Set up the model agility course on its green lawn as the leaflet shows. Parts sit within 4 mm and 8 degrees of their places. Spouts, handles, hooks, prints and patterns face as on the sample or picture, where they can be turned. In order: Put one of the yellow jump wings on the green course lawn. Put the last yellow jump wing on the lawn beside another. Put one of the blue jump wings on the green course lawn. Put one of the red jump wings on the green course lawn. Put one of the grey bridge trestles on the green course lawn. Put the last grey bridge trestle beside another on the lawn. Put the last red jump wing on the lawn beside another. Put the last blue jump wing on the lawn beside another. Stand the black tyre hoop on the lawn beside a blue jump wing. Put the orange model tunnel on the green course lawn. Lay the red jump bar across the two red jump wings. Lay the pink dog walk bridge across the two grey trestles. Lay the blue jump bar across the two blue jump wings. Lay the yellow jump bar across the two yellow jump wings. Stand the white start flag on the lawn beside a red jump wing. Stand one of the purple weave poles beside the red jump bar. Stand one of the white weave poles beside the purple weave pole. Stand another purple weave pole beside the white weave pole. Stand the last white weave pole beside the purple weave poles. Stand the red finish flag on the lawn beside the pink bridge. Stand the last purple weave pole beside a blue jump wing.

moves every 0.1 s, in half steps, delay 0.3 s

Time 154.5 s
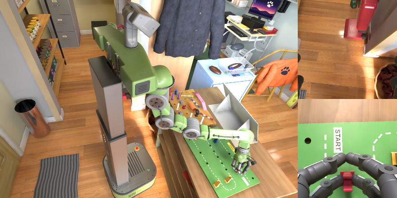C545 R656760362512591460406498467000t518492646i518505646m482512647r482488647e572703398 L429697605484587547595500531126t518574647i518426647m482426647r482574647e460694522

hold
hold
Rt500499499i500501499m500496498r500504498
Rt500493500i500509500m500501499r500499499
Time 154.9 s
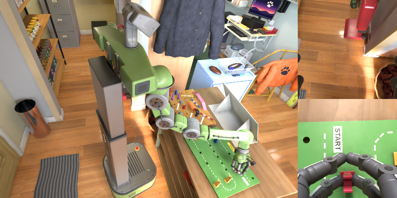C545 R656762362512591460406498467000t518492646i518505646m482512647r482488647e573703398 L429697605484587547595500531126t518574647i518426647m482426647r482574647e460694522

Rt500489501i500514501m500505500r500495500
Rt500491501m500505500r500495500
Ri500507501m500504500r500495501
R500496498t500499500i500502500r500498500
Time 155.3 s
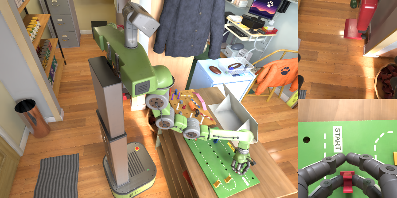C545 R656762362512591460406498467001t518490645i518507645m482513647r482487646e573703398 L429697605484587547595500531126t518574647i518426647m482426647r482574647e460694522

R498482498t500501500
R498466500
R498460500i500499500
R500462500t500501500
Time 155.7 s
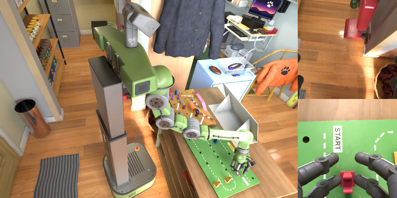C545 R656762362512591460406498467022t518481646i518519647m482517647r482482647e573703398 L429697605484587547595500531126t518574647i518426647m482426647r482574647e460694522

R498476500
hold
hold
Rt500502500i500497500m500497500r500502500
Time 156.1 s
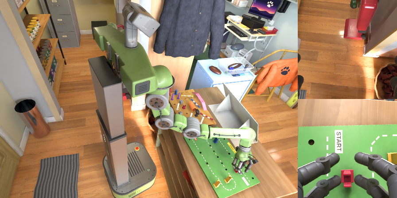C545 R656755362512591460406498467020t518482646i518518647m482518647r482483646e572702398 L429697605484587547595500531126t518574647i518426647m482426647r482574647e460694522

Rt500504500i500495500m500495500r500504500
Rt500504500i500495500m500495500r500504500
Rt500504500i500495500m500495500r500505500
Rt500504500i500495500m500495500r500505500
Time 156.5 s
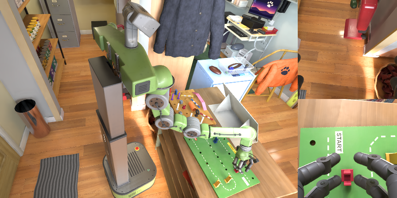C545 R656754363512591460406498467016t518484646i518516647m482516647r482483646e572701398 L429697605484587547595500531126t518574647i518426647m482426647r482574647e460694522

Rt500504500i500495500m500495500r500505500
Rt500504500i500495500m500495500r500505500
Rt500504500i500495500m500494500r500505500
Rt500504500i500496500m500496500r500505500
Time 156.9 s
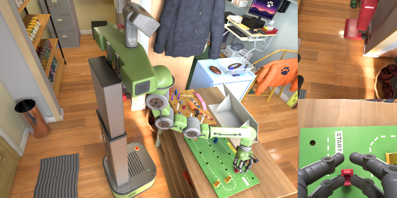C545 R656754363512591460406498467005t518489646i518510647m482510647r482489646e572701398 L429697605484587547595500531126t518574647i518426647m482426647r482574647e460694522

R498508498t500502499i500495498m500495498r500504498
R498518498t500511495i500482491m500482491r500517491
R498522498t500506497i500490495m500490495r500510495
R498524500t500504499i500494498m500494498r500506498
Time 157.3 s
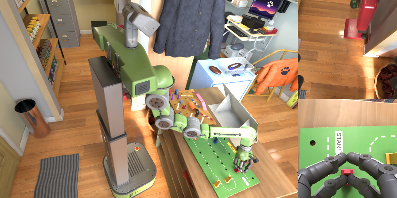C545 R656754363512591460406498467000t518493647i518507647m482506648r482493647e573701398 L429697605484587547595500531126t518574647i518426647m482426647r482574647e460694522

R498528500t500503499i500495498r500505498
R498530498m500495498
R498528498r500504498
Rm500495498
